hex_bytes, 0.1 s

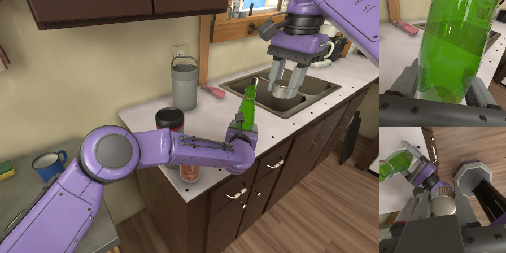R 219 198 417, 0 100 0, 56 0 -83, 38. L 197 416 563, 32 17 93, 95 0 -32, 68. Camera 1423, 0 60 80, 100 0 0

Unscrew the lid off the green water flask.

800800800800800800FFF800800800800800800632
